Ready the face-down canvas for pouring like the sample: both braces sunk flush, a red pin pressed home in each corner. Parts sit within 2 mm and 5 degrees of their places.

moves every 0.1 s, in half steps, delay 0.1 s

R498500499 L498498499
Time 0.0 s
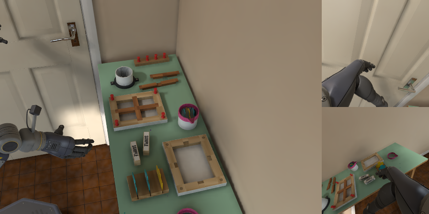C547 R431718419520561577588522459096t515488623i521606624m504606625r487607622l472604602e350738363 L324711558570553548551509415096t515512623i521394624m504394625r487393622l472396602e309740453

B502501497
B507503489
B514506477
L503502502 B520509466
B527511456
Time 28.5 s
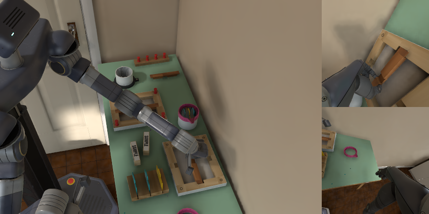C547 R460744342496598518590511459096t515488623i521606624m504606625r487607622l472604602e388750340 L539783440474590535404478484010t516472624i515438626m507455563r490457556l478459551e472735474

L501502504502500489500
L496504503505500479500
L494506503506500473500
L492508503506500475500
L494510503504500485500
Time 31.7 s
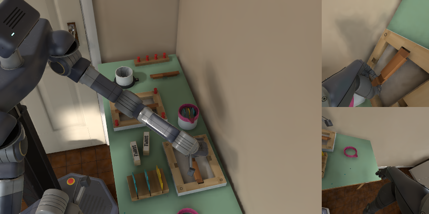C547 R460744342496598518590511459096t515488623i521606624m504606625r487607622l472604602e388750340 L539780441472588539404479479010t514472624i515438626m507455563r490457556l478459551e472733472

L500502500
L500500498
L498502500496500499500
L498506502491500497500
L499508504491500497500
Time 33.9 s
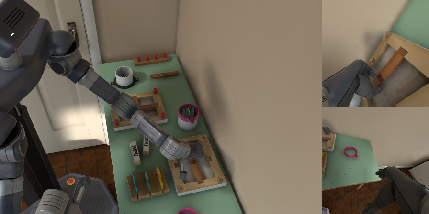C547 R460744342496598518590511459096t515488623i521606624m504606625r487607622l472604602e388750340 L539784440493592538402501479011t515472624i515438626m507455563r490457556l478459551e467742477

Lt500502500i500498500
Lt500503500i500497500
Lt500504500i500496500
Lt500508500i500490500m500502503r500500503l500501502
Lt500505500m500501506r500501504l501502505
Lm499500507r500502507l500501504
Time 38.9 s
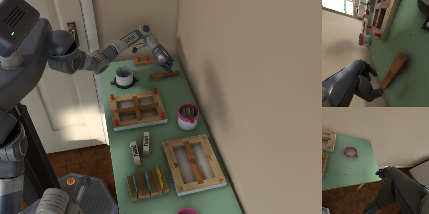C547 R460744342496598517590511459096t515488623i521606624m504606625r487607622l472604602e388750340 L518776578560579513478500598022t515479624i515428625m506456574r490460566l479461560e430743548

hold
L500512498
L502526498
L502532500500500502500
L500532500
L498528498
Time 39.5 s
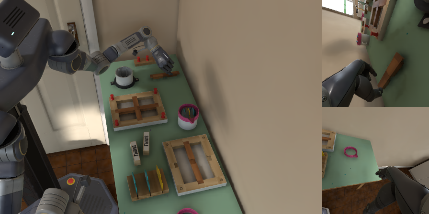C547 R460744342496598517590511459096t515488623i521606624m504606625r487607622l472604602e388750340 L519781578560579513478500598022t515479624i515428625m506456574r490460566l479461560e431743547

L498522498
L498512500
hold
hold
Lt500497500i500503500
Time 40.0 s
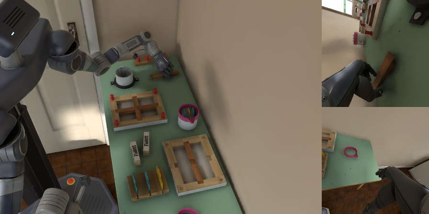C547 R460744342496598517590511459096t515488623i521606624m504606625r487607622l472604602e388750340 L519786578560579513478500598022t515479624i515428625m506456574r490460566l479461560e431744546

Lt500496500i500504500
hold
Lt499497500i499504500
Lt499497500i499504500
Li500504500
Lt500497500i500505500
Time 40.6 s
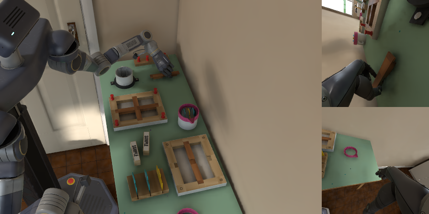C547 R460744342496598517590511459096t515488623i521606624m504606625r487607622l472604602e388750340 L519786578560579513478500598015t515474624i515433625m506456574r490460566l479461560e431744546

Lt500497500i500505500
Lt500497500i500505500
Li501504499r500500499
Lt501492498i501508497m500500498r500500497l500500498
Lt501487497i502512496m500500497
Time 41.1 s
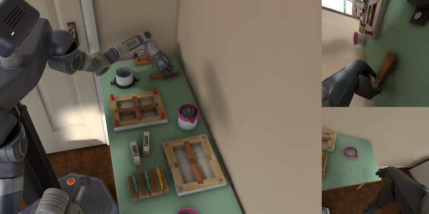C547 R460744342496598517590511459096t515488623i521606624m504606625r487607622l472604602e388750340 L519786578560579513478500598011t515473624i515437626m506456574r490460566l479461560e431744546

L498496498m500500497r500500497l501500497
L498480498t501486496i502512496m500500497r500500497
L499460494m500500497r500500497l501500498
L504444475502498500500m500500497r500500497l500500498
L509438452
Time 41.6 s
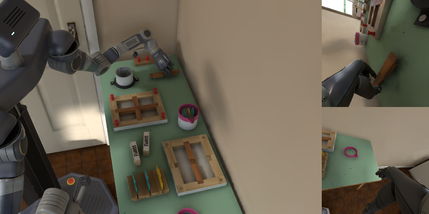C547 R460744342496598517590511459096t515488623i521606624m504606625r487607622l472604602e388750340 L519782577560579514478500598010t515471624i515438625m506456570r490460562l479461556e431744546

L511438429504500499500t501488497m500500497r500500497l500500498e485520484
L515440413504500499500e489522481
L517448404504500497500m500500497r500499498l500499498e496522476
L519454402504500497500e502520475
L521462400504500499500m500500497r500499499l500499498e509516478
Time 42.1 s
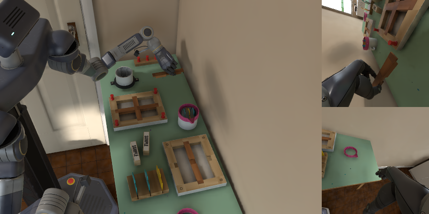C547 R460744342496598517590511459096t515488623i521606624m504606625r487607622l472604602e388750340 L523766558560578517477496597010t515472624i515438625m507456566r490460558l479460553e428749541

L518468398504500499500
L520472396504500499500m500499499r499499499l500499499
L520476396504500499500
L518480394504500499500
L518482394r500498499
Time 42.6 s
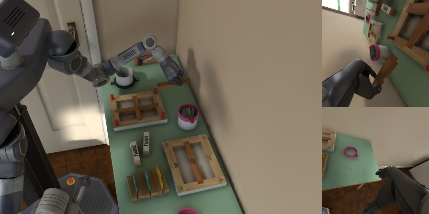C547 R460744342496598517590511459096t515488623i521606624m504606625r487607622l472604602e388750340 L529758530560577521476492597010t515472624i515438625m507455563r490459557l478459551e431753535

L520484396504500499500e530498485
L520488396e534494486
L520492394504500497500e538494482
L520496394504500497500
L520500394504500499500
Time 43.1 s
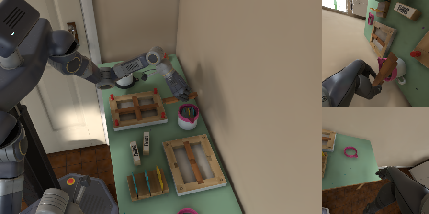C547 R460744342496598517590511459096t515488623i521606624m504606625r487607622l472604602e388750340 L535754500560576524476489596010t515472624i515438625m507455563r490457556l478458551e440753530

L520502394504500499500
L520506394504500499500
L518510396504500499500
L518516396504500499500
L518522398504500497500
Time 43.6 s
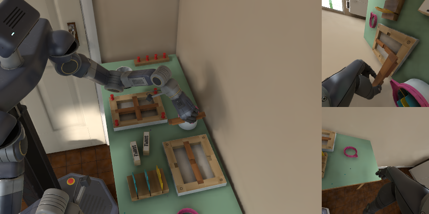C547 R460744342496598517590511459096t515488623i521606624m504606625r487607622l472604602e388750340 L541756471560575528475484596010t515472624i515438625m507455563r490457556l478458551e454750521

L519530400504500497500
L517538404504500499500e537484452
L515550413504500499500
L513556429
L507552456502502500500
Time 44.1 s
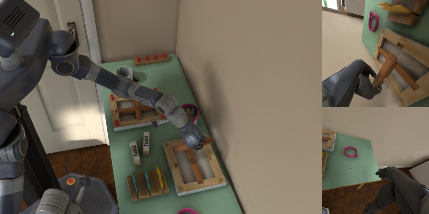C547 R460744342496598517590511459096t515488623i521606624m504606625r487607622l472604602e388750340 L546766443560574531475480595010t515472624i515438625m507455563r490457556l478458551e464746507

L501542482
L499524496
L498510502
hold
hold
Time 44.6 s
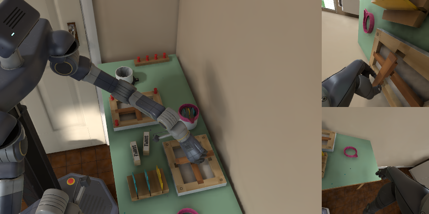C547 R460744342496598517590511459096t515488623i521606624m504606625r487607622l472604602e388750340 L548775437560573532475479595010t515472624i515438625m507455563r490457556l478458551e464747503

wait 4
L498498502
L499498504
hold
Lt502487497i502512497
hold
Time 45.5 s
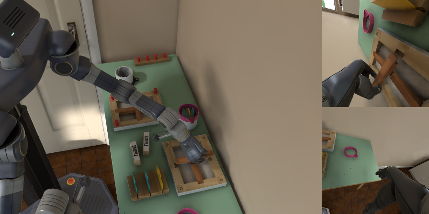C547 R460744342496598518590511459096t515488623i521606624m504606625r487607622l472604602e388750340 L548775437560573532475479595010t515471624i515438625m507455563r490457556l478458551e464747503

hold
L496508503500496500500
L494518501500494502500
L494518501
L496514501
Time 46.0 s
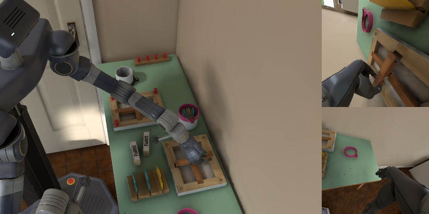C547 R460744342496598518590511459096t515488623i521606624m504606625r487607622l472604602e388750340 L547778437559574533473479594010t516471624i516437626m507455563r490457556l478458551e463748503

L498512500
L498508500
L496502501
L494500501
L496502503499500504500
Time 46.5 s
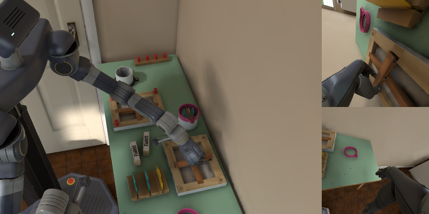C547 R460744342496598518590511459096t515488623i521606624m504606625r487607622l472604602e388750340 L547780437559574533473479594010t516471624i516437626m507455563r490457556l478458551e462749502

L498506502498500511500
L500508502496500513500
L500508502496500511500
L498506502497500507500
L498506502
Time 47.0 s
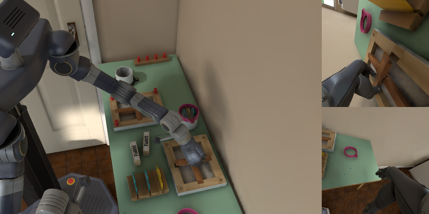C547 R460744342496598518590511459096t515488623i521606624m504606625r487607622l472604602e388750340 L547782437552579531475479595010t514471624i516437626m507455563r490457556l478458551e464747502

L498506500500500502500
L500506498498500502500
L500508500489500498500
L499508504479500495500
L497510507475500494500
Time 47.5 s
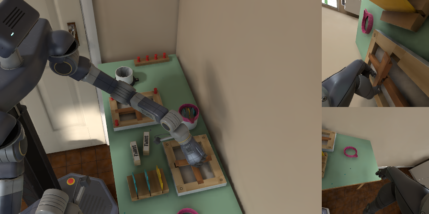C547 R460744342496598518590511459096t515488623i521606624m504606625r487607622l472604602e388750340 L547782436553581527475485596010t513472624i516438626m507455563r490457556l478458551e463748502

L499514506475500496500t505487496
L499510504483500497500
hold
hold
hold
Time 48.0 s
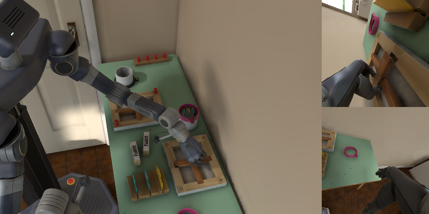C547 R460744342496598518590511459096t515488623i521606624m504606625r487607622l472604602e388750340 L547783437555582515475499597010t515472624i516438625m507455563r490457556l478458551e457753505

L498492502
L498476500500500500500
L500470500506500497500
L498472500512500496500
L496476501521498495500
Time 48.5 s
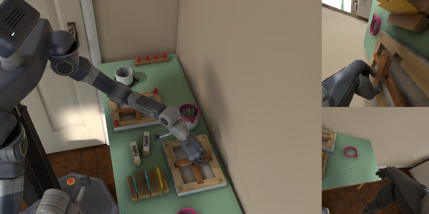C547 R460744342496598518590511459096t515488623i521606624m504606625r487607622l472604602e388750340 L547779437556581518475497597010t516472624i516438626m507455563r490457556l478458551e458752505

L498478500527498494500e529476489
L500486500524498496500
L500492502516498498500
L498498502508500499500
hold
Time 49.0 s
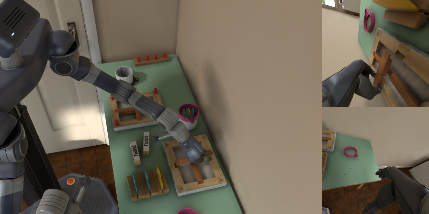C547 R460744342496598518590511459096t515488623i521606624m504606625r487607622l472604602e388750340 L547775437559574533473479594010t517472624i516438626m507455563r490457556l478458551e464747503

hold
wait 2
Lt500487497
hold
hold
L498510502502512489500
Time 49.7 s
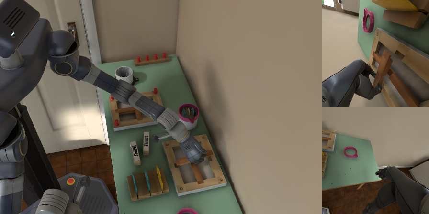C547 R460744342496598518590511459096t515488623i521606624m504606625r487607622l472604602e388750340 L547775437559574533473479594010t516471624i516438626m507455563r490457556l478458551e464747502

L496522503507522483500
L496522503506516487500
L498516500
L498510502
L498506500
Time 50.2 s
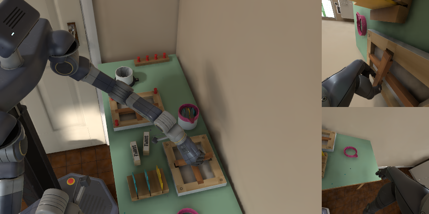C547 R460744342496598518590511459096t515488623i521606624m504606625r487607622l472604602e388750340 L547780437568567529481478596010t516471624i516438626m507455563r490457556l478458551e460750505

L496504501
L494502501
L496502501499500504500
L498506502498500511500
L500508502496500513500
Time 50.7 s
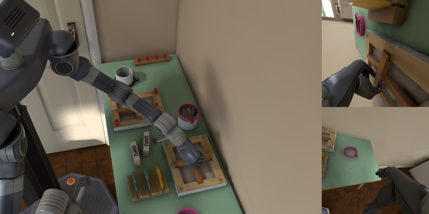C547 R460744342496598518590511459096t515488623i521606624m504606625r487607622l472604602e388750340 L547781437567568529482478596010t516471624i516438626m507455563r490457556l478458551e460750505

L500508502496500511500
L500504502499500506500
hold
L498500500
L500502498496500501500
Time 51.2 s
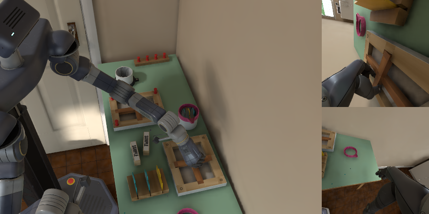C547 R460744342496598518590511459096t515488623i521606624m504606625r487607622l472604602e388750340 L547783437562574528483478596010t516471624i516438626m507455563r490457556l478458551e462749504

L500504498488500498500
L498504502479500495500
L497506505475500494500
L499506504477500494500
L499504504485500496500
